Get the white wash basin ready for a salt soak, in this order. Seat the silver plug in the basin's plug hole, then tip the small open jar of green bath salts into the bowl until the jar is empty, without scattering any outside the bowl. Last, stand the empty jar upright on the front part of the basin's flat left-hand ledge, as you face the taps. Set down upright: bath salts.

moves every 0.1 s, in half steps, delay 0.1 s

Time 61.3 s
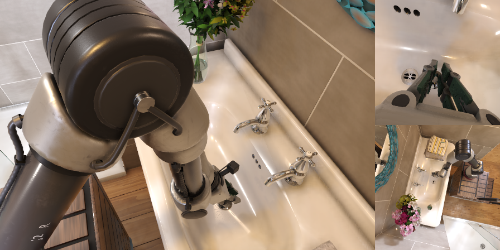C550 R532682329549587508517500401013

R495502509
R489510522
R480522544
R475532562
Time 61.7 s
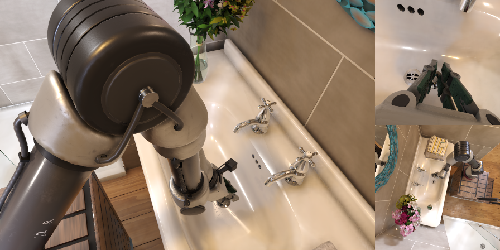C550 R531684333549587508517500401013

R471540571
R471544571
R478546548
R490544520
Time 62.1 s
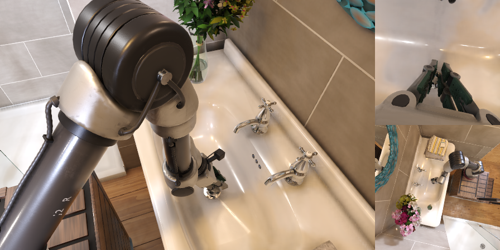C550 R526694347549587508516499401013

R496538502
R500530500
R498524499
R498522499
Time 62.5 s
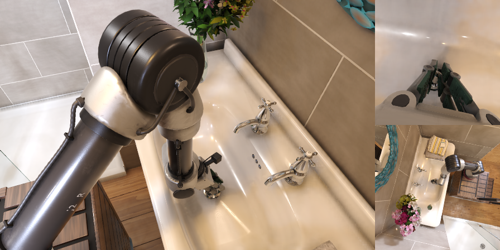C550 R525701348549587508517500401013

R498522499
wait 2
R498510499
R498502499502500501535
R498500499
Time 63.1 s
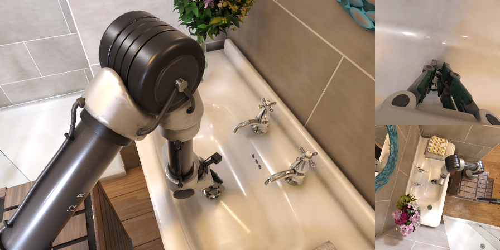C550 R525702349549587508517500401013

hold
hold
hold
hold
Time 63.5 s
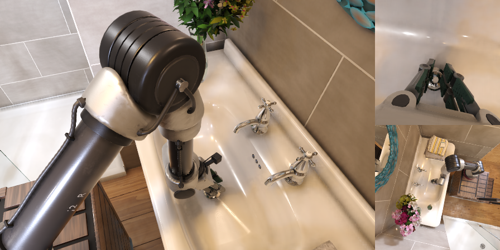C550 R525702349549587509517500401047

hold
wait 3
R499496497
hold
R499496497
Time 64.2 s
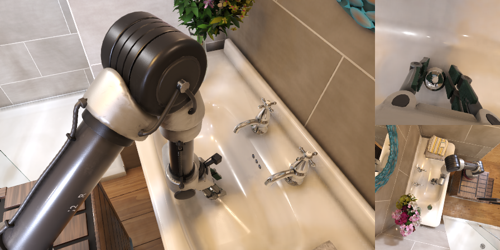C550 R525702348549587509517500401048

hold
hold
R496486500498500499503
R493470500498500499510
R485446505500498496500
